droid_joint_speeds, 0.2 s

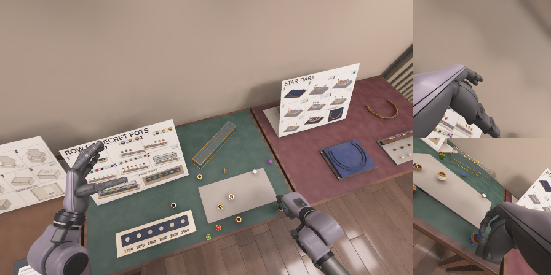R joints -40 24 114 9 -36 17, 262 -369 38, 0 0 -100, 100 0 0, 1, tips 15 34 109, 22 54 110, 5 45 63, -12 43 55, -28 41 51. L joints -10 14 135 49 -34 46, 482 169 407, 43 -90 -13, -88 -38 -28, 96, tips 15 12 123, 26 -105 124, 5 -106 125, -16 -106 122, -40 -102 103. Torso joints 581. Base. Head -17 60. Camera 223 -20 877, 47 -15 -87, -30 -96 0

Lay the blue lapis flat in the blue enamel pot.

[0.06, -0.06, -0.11, 0.03, 0.04, -0.09, 1.00, 0.000, 0.000, 0.000, 0.000, 0.000, 0.000, 0.000, 0.000, 0.000, 0.000, 0.000, 0.000, 0.000, 0.000, 0.000, 0.00, 0.00, 0.00, 0.00, 0.00, 0.00, 0.00, 0.000, 0.000, 0.000, 0.000, 0.000, 0.000, 0.000, 0.000, 0.000, 0.000, 0.000, 0.000, 0.000, 0.000, 0.000, 0.000, 0.000, 0.000, 0.00, 0.00, 0.00]
